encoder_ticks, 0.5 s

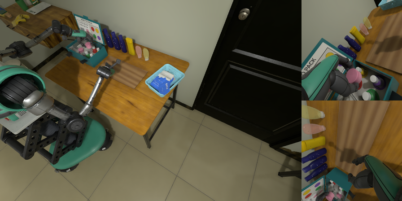R joints 11 19 22 120 61 -88 115, 512 -255 855, 54 84 -7, 20 -21 -96, 43, tips 18 50 120, 21 107 124, 4 110 125, -10 40 66, -22 39 59. L joints 69 24 -53 94 43 -71 15, 613 5 862, 12 0 -99, -79 60 -10, 35, tips 15 -22 124, 24 -73 125, 7 -72 125, -10 -43 56, -22 -42 51. Torso joints 172. Base. Camera 47 -903 1528, 43 30 -86, 47 -88 -7
2169,2260,2300,3411,2742,1043,3360,43,18,50,120,21,107,124,4,110,125,-10,40,66,-22,39,59,2830,2318,1448,3120,2538,1239,2224,35,15,-22,124,24,-73,125,7,-72,125,-10,-43,56,-22,-42,51,172,0,0,2048

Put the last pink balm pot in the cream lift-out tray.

2169,2260,2300,3411,2742,1043,3360,43,18,50,120,21,109,124,4,110,125,-10,40,66,-21,39,59,2830,2384,1489,3060,2619,1270,2096,20,16,-40,120,23,-65,123,7,-65,123,-11,-44,55,-21,-41,51,172,0,0,2048
